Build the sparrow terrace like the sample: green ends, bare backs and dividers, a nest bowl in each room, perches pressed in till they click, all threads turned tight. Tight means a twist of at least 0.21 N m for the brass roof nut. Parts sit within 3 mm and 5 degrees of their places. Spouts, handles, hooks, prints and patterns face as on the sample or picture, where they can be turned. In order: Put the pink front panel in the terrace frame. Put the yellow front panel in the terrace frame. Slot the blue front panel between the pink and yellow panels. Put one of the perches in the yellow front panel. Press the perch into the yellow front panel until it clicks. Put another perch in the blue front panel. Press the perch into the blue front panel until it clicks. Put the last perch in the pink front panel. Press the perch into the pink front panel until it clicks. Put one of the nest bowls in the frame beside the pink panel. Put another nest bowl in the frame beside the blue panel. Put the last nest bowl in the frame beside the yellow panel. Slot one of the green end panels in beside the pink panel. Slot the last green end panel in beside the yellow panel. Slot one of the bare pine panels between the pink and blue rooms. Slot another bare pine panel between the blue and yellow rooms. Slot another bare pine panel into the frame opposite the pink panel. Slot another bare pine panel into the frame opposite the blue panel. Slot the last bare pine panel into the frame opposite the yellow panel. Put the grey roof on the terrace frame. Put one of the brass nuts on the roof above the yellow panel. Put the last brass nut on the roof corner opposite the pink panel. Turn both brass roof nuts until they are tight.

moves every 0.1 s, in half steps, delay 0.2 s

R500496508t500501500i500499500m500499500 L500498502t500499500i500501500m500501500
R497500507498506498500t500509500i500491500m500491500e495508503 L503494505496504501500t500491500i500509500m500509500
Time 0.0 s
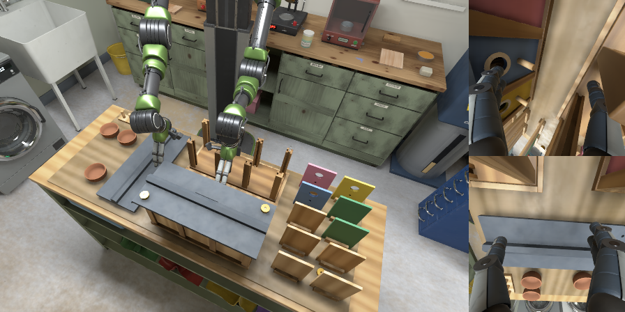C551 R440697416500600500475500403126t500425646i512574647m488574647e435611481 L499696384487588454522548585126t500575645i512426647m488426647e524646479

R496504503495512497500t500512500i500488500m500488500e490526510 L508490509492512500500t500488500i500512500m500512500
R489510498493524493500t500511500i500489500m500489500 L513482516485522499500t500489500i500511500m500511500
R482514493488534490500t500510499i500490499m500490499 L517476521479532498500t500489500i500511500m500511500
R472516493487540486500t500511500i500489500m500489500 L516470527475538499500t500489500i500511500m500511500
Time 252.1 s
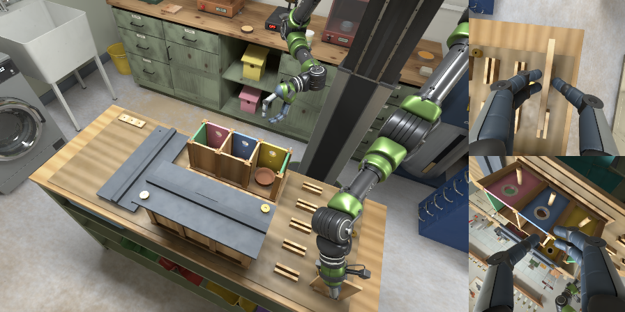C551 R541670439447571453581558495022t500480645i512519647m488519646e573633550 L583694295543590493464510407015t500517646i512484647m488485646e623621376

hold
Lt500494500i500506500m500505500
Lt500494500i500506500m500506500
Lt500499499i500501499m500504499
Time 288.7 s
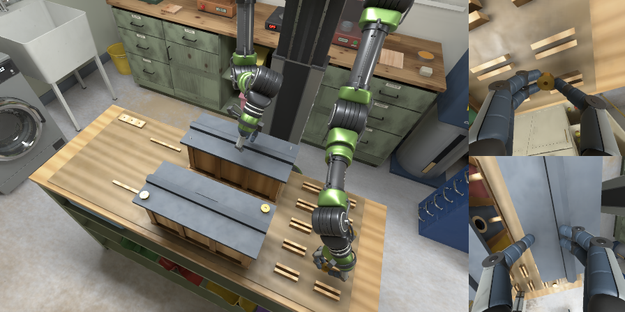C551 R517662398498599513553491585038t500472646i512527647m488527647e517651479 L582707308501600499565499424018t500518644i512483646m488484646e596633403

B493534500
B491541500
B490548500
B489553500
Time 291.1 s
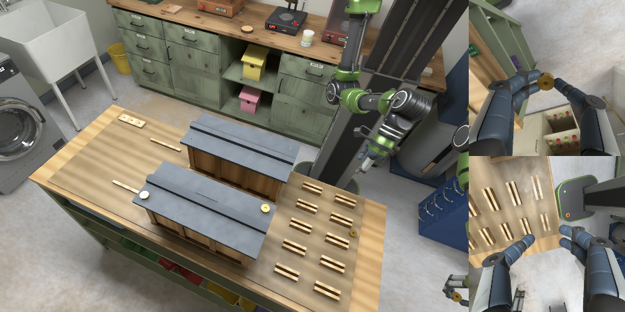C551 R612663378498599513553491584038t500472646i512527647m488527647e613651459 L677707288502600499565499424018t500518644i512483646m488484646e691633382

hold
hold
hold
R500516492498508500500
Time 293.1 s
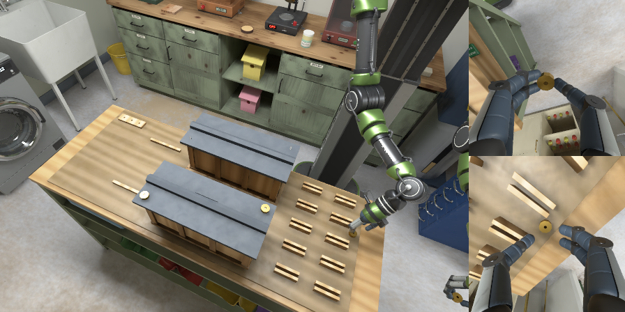C551 R620710343500600501596500529038t500472646i512527647m488527647e620637431 L678707288501600499565499424018t500518644i512483646m488484646e692633383

hold
hold
hold
R493508507500492502500 Lt500492498
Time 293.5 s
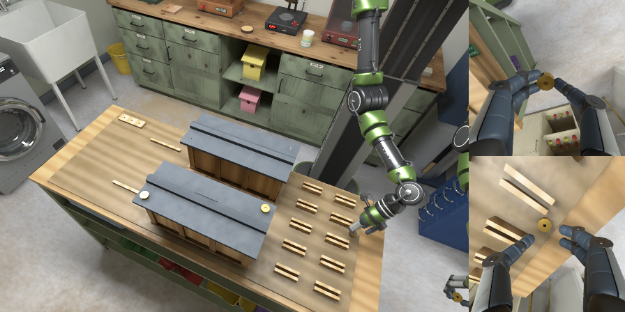C551 R621712341501600500596499527038t500472646i512527647m488527647e621636429 L678707288501600499565499424018t500518644i512483646m488484646e692633383

R490520510500484502500t500503500i500497500m500497500
R488536513500482502500t500505498i500496499m500497499
R492542510500486500500t500503500i500497500m500497500
R495540507t500506498i500496499m500496499 Li500507498m500506498
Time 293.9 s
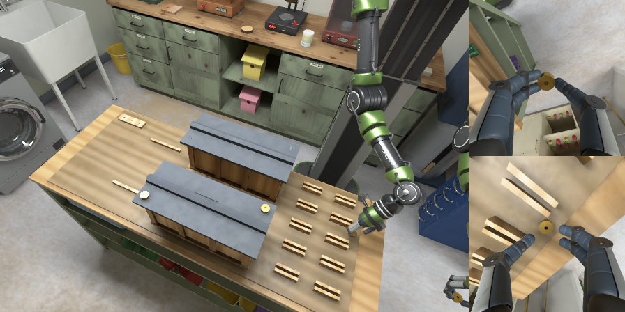C551 R620714342500600500595500532036t500473646i512526647m488526647e620637430 L678707288501600499565499424018t500519645i512483646m488484646e692633383

R499534504t500500501i500499500m500499500 Lt500492498
R498520502 Lt500493498i500506498m500505498
Ri500501501 Lt500494498
R499500504 Li500505498m500504498
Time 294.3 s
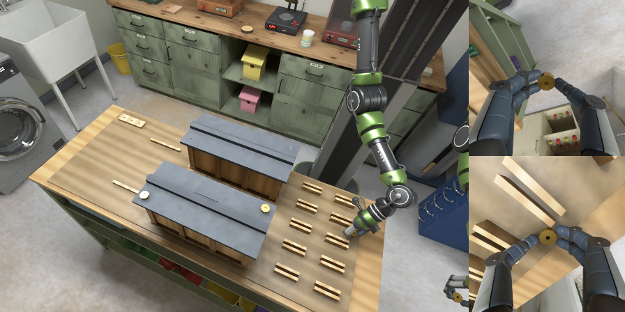C551 R619722343500600500593500536029t500477645i512523646m488523646e620636430 L678707288501600499565499424018t500519645i512483646m488484646e692633383

Rt500504500i500497500m500497500 Lt500495498
Ri500495500m500496501
Rt500505500i500495500 Lt500494498i500506498m500505498
Rm500496500 Lt500491497i500508498m500507498
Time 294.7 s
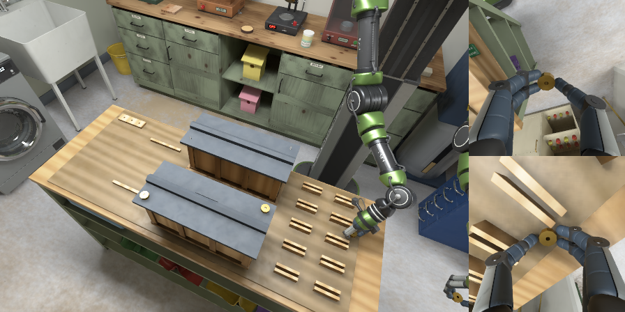C551 R619722343500600500593500536029t500477646i512522647m488522646e620636429 L678707288501600499565499424019t500519645i512483646m488484646e692633383

Rt500507498i500496499m500496499 Lt500489496i500509497m500508497
Rt500513495i500491497m500491497
Ri500492497m500493497 L499498504500498500500
Rt500510497i500492498m500493498 L492500510501492504500
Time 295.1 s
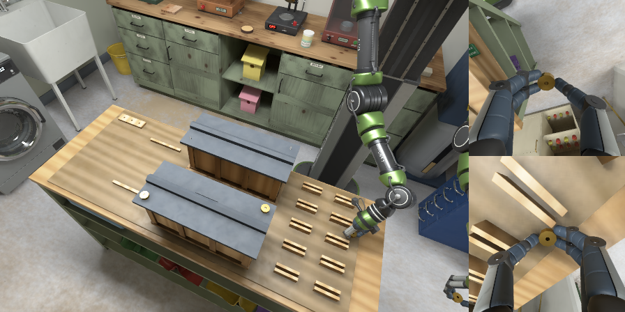C551 R619722343500600500593500536022t500480645i512519647m488519646e620636429 L678707288501600499565499424018t500519645i512483646m488484645e692633382

Rt500510497i500491497m500492498 L481502516500482508500
Rt500511496i500490497m500491497 L468504523498472513500
Rt500510497i500491498m500493498 L459506529499464515500
Rt500509497 L455508532499458516500
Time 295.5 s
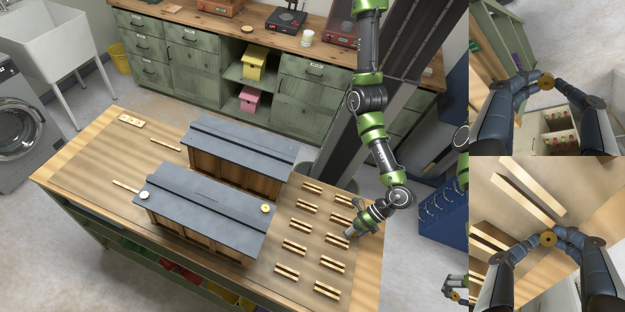C551 R619722343500600500593500536019t500482645i512518646m488518646e620636429 L676708289498600499570501429018t500519644i512483646m488484645e691633383

L455508532499456516500
Rt500507498i500494498m500495498 L455508532499456515500
R499496504t500506498 L455508532499456515500
R496476503 L453506532499454515500
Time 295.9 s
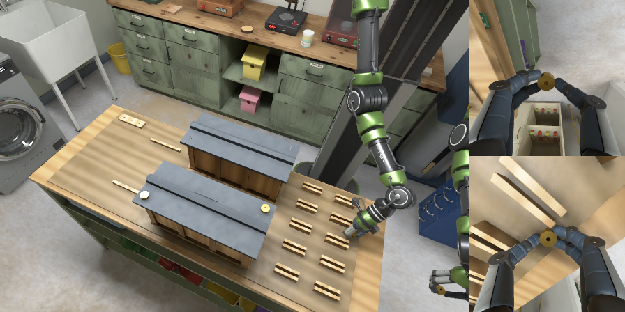C551 R619722343500600500593500536019t500482645i512518646m488518646e620636429 L668710294489599497585508449018t500519644i512483646m488484645e689634384

R495452505 L454506534498454513500
R478428511t500508498i500493498 L456504534498454513500
R458414523498500502500t500508497i500492497 L456504534498456511500
R433410534498502502500m500494498 L456502534498456511500
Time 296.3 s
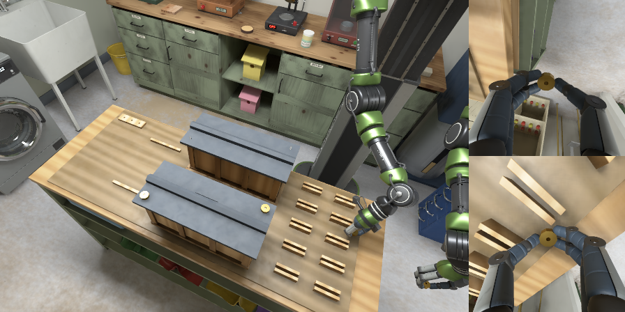C551 R619717343500600500593500536019t500482645i512518646m488518646e620637431 L660711299482598492595515474018t500519644i512483646m488484645e687634386

R419408543498502502500 L454500534498454509500
R408410549 L454500536498454509500
R405412552498502500500t500509497 L456500536498454509500
R403416555t500510497i500491497m500493498 L456498536496454509500
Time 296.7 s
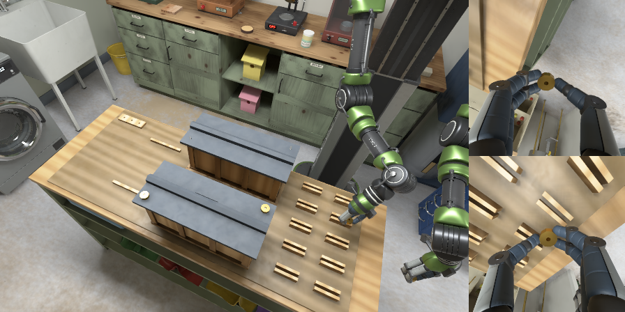C551 R607702348499600499594501535019t500482645i512518646m488518646e615643440 L652712304480597485598521501018t500519644i512483646m488484645e685635388

R401418555498504498500 L456496536495454507500
R399422557 L455494538497454507500
R397428556498502498500 L455494540497454507500
R393432555 L453492540497454507500
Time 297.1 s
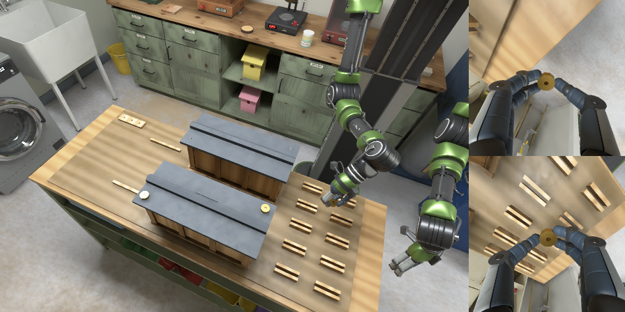C551 R590687358500600498594501534019t500482645i512518646m488518646e609648449 L644712310481595477593525528018t500519644i512483646m488484645e682636391

R389438555500502498500t500508497i500492497m500494498 L453490540495454507500
R385442554 L451486541495454507500
R383450555 L452484543495454507500
R383456555502502498500 L452480545497454507500
